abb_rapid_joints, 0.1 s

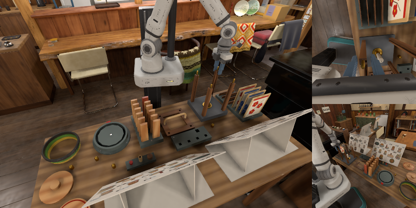R joints -61 16 120 1 44 -44, 271 377 228, 0 0 -100, 97 25 0, 32. Torso joints 544. Base. Camera 1044 -35 693, -74 4 -67, 7 100 -2
MoveAbsJ [-60.6,15.6,119.9,0.5,44.4,-44.0], vmax, fine, tool0;
g_MoveTo 32.3;
Set_torso [544.3];
Set_base [0.0,0.0,0.0];

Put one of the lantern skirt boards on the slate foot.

MoveAbsJ [-61.0,12.8,117.2,0.5,49.8,-43.6], vmax, fine, tool0;
g_MoveTo 16.3;
Set_base [0.1,0.0,0.0];
